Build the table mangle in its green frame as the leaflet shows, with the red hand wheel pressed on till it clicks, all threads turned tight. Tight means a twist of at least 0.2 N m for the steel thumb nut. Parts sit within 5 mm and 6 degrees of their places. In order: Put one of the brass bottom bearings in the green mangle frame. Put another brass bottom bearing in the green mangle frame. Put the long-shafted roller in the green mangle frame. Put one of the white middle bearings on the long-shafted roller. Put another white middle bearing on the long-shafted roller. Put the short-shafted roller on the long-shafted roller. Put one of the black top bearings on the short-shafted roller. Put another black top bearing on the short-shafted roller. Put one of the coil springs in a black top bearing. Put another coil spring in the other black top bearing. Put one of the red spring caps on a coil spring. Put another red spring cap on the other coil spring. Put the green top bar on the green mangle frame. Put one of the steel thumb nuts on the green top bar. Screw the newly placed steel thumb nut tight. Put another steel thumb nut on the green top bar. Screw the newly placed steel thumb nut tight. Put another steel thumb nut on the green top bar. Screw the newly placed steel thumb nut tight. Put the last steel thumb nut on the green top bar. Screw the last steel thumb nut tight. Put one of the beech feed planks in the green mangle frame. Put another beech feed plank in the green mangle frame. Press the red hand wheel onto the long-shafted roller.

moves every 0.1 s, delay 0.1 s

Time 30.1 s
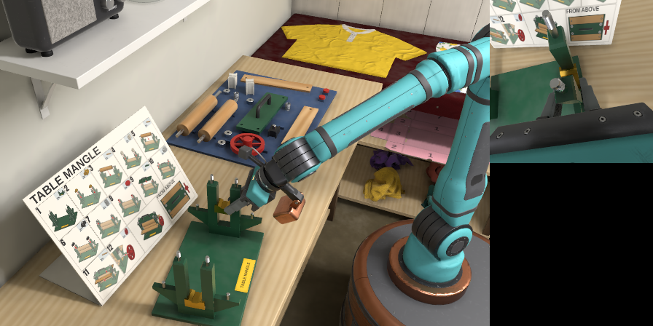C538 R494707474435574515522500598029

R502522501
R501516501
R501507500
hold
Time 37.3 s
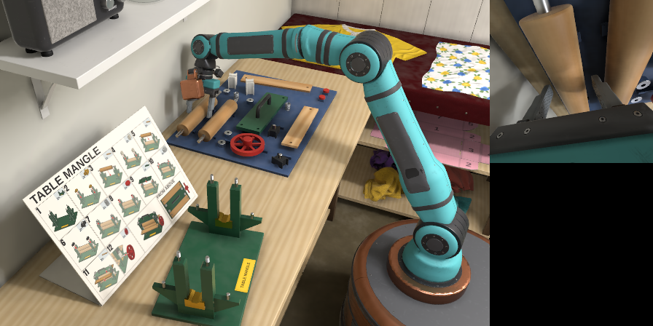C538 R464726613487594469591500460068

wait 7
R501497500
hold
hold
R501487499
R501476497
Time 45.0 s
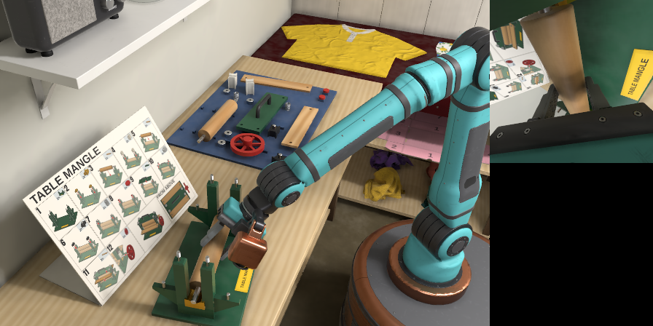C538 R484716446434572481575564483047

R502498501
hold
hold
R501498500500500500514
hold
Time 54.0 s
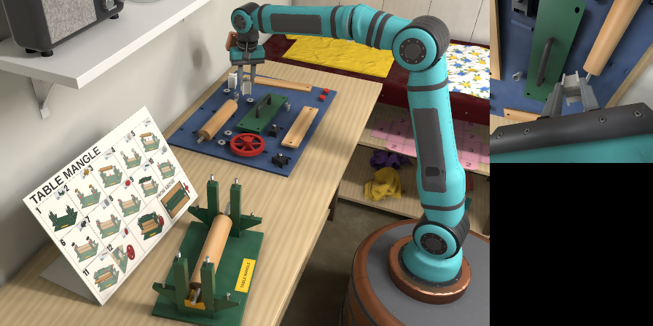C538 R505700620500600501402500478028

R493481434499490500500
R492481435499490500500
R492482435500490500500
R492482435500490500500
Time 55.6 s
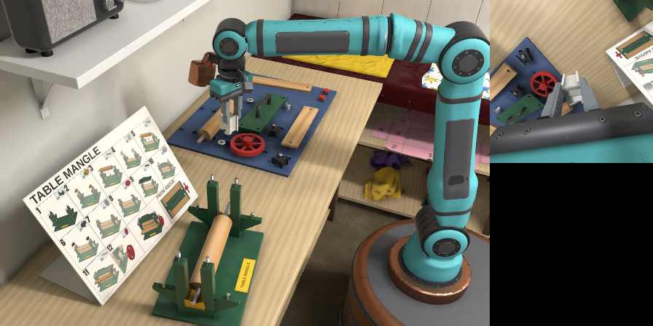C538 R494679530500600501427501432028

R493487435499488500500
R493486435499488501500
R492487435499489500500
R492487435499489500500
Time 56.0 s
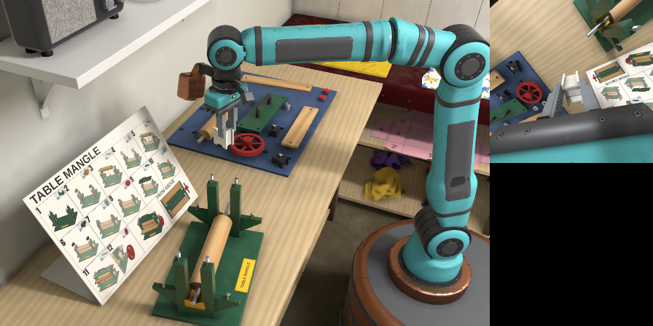C538 R492675507500600500437500422028

R492488435499489500500
R493488435499489500500
R494489435499490500500
R493490435500490500500
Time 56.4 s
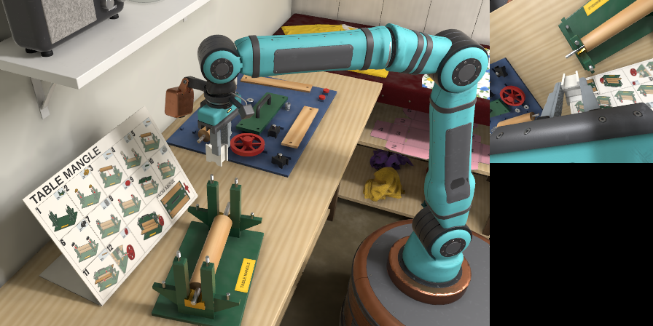C538 R489670483500600500449500414028

R492490435500490501500
R492491435499490500500
R493491435499491500500
R493493435499491500500
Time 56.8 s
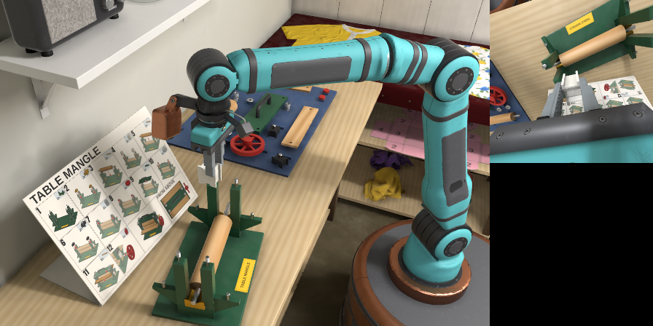C538 R486667457500600500461500408028

R493494434499492500500
R493496435499492500500
R493499435499493500500
R494503439500493500500
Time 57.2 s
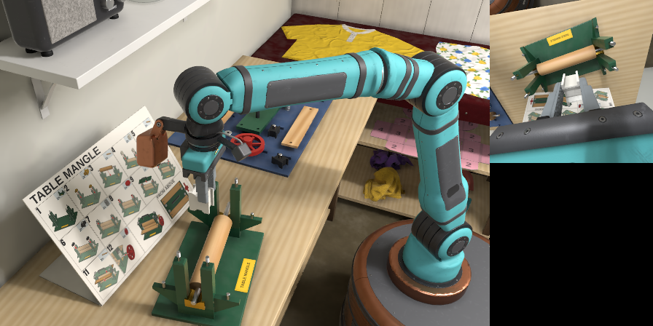C538 R483666436500600500470500405028

R495507444500494500500
R496512460500495500500
R498514475499497500500
R500510490
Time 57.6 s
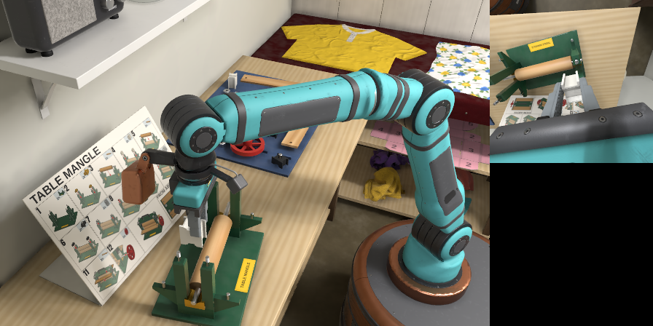C538 R481668416500600501477501403028

hold
hold
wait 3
R502498502
R503498503
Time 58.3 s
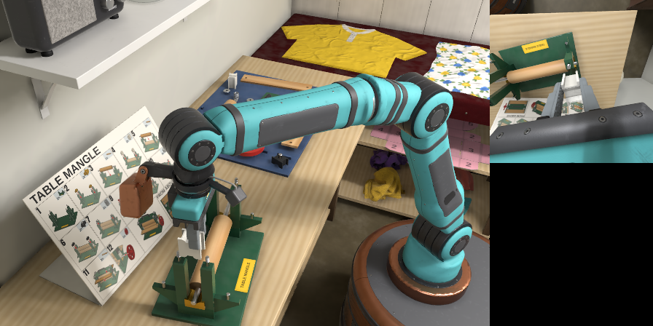C538 R480671413500600500478500402028

hold
hold
hold
R500506500500500500508
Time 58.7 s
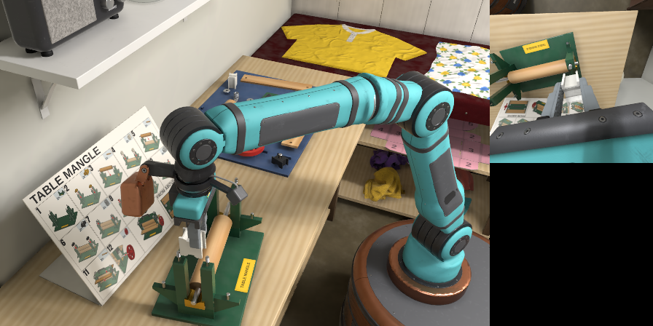C538 R481671413500600500478500402028

R500514500
R500519500
R501519500
R502515501
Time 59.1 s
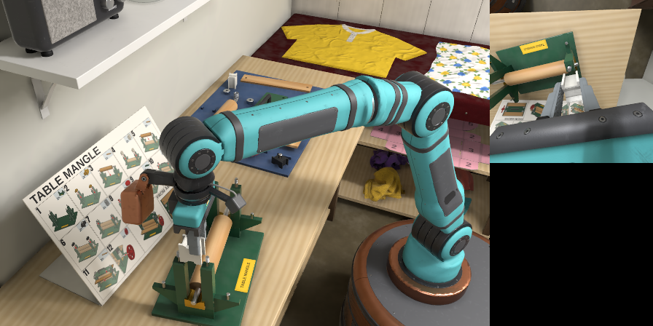C538 R480677413501600500478500402029

R502513501
R501513501
R501515501500500501500
R501517500501500507500
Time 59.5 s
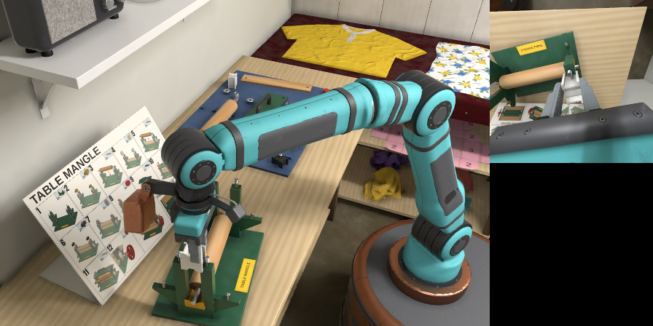C538 R480683413500600500478500402029

R501516500503500513500
R501515501504500519500
R501515501504500520500
R500516501505500521500
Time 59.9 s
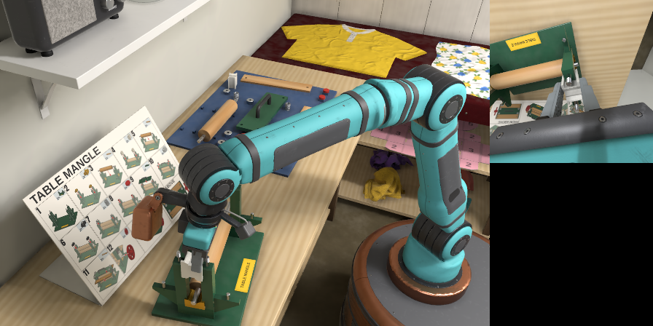C538 R480689413485599503478500402029

R500517501505500521500
R500517501505500521500
R500516501504500521500
R501516501505500521500
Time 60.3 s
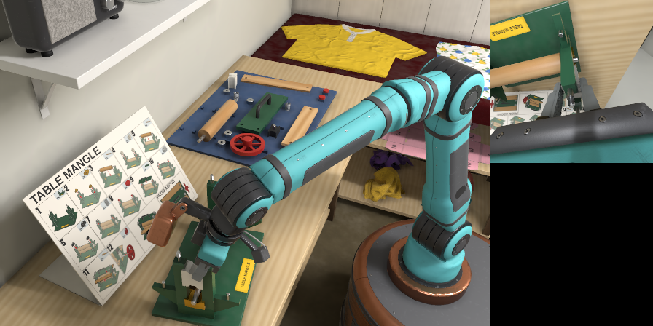C538 R480695413461592509478500402029

R501516501505500521500
R501516501505500521500
R501515501504500519500
R501513500503500513500
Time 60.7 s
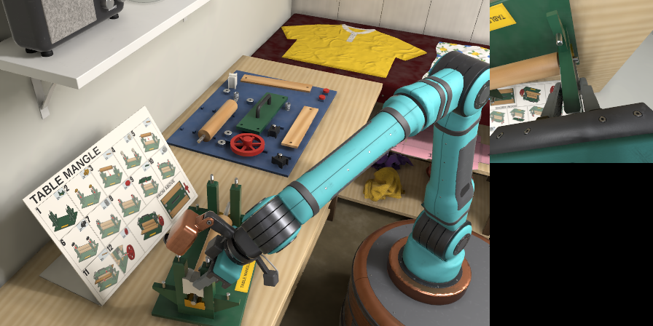C538 R480702413437576514478500402029

R501510500502500507500
R501506500
R501502501
hold
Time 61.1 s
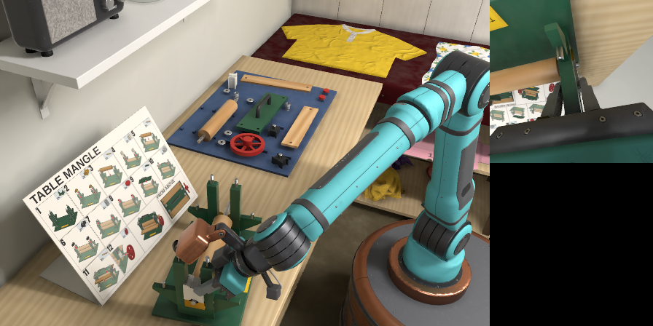C538 R480705413432572515478500402029

hold
R501499501500500500514
hold
hold
hold
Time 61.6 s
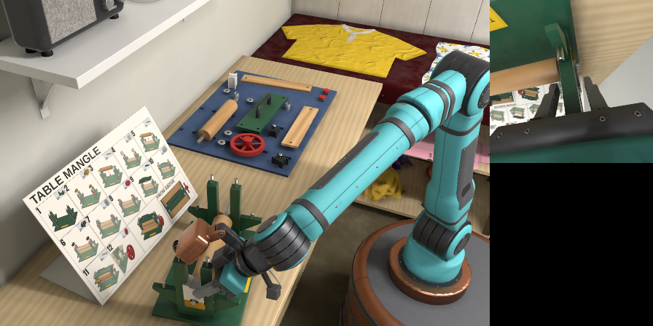C538 R480706413432572515478500402043

R504493500
R509484499
R515473497
R519464496
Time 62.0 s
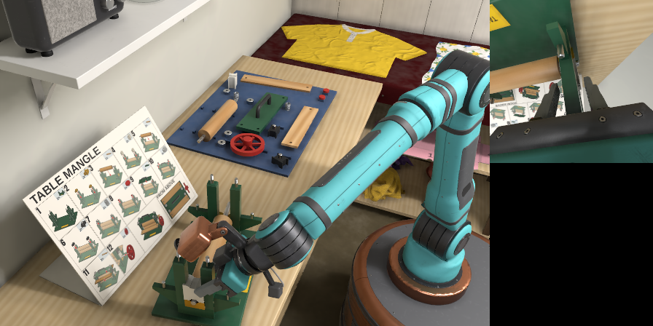C538 R481703413432572515478500402043

R521461496
R521461496
R518466502
R514474511499501499500
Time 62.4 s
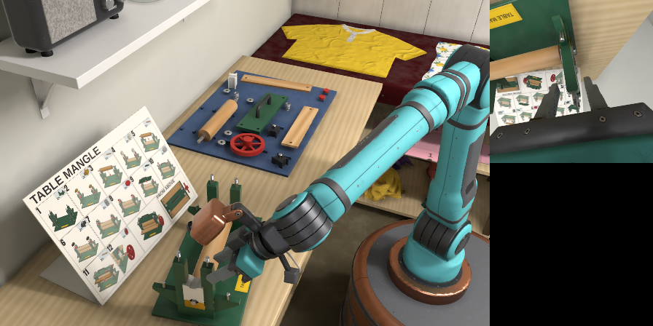C538 R488690412432572515478500402043

R510479526498502499500
R507483543497504498500
R505485557496506498500
R504487565496507497500
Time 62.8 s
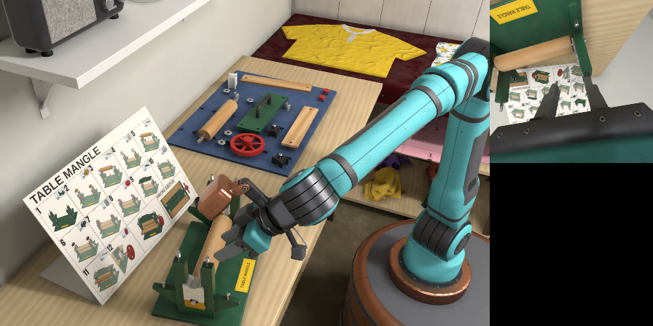C538 R491683422434573515476498403043

R504489568496507497500
R503491569496508496500
R503492569495508497500
R503493569495509497500
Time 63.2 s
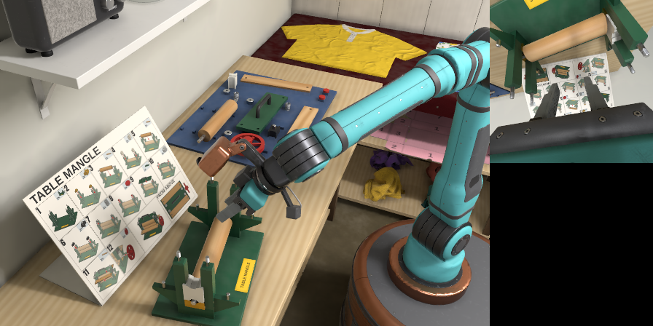C538 R492680446438577517467494406043

R503494569495509497503
R503495569495510496500
R502497569495510496500
R502497570496511496500
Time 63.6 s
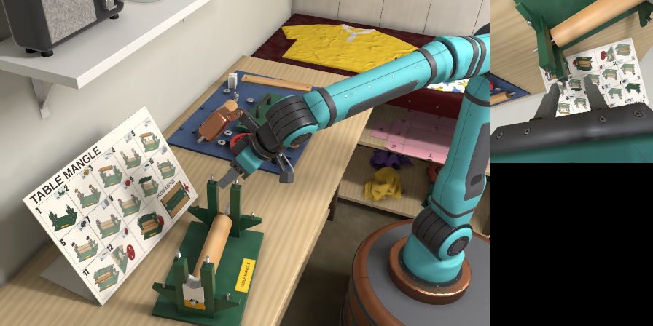C538 R492678470444581518456489411043

R502498570496511496500
R502499569496511496500
R502499569496512496500
R502500569496512496500
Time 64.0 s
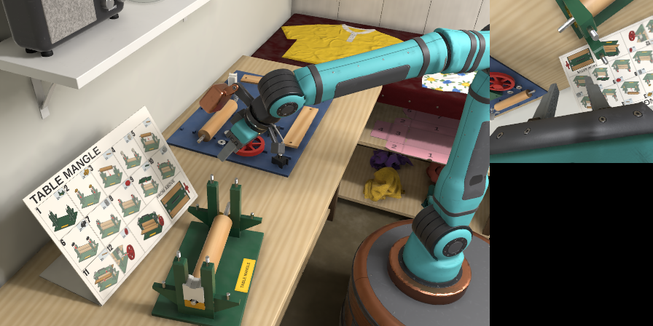C538 R492678495450585520444487418046

R502500570496512496500
R502501570496512496503
R502502570497513496500
R502503569497513496500
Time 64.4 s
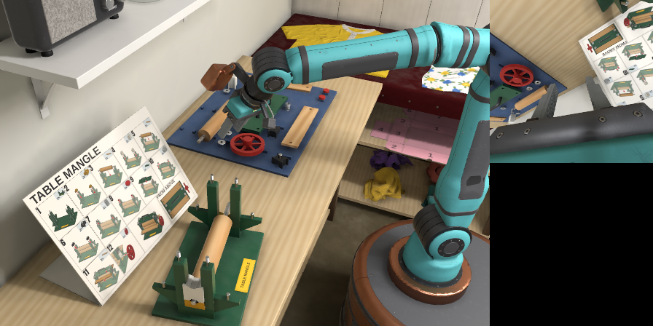C538 R493679519458588522432485428049

R501504569498513496500
R502504569498513497500
R501505569498514497500
R501505569498514497500
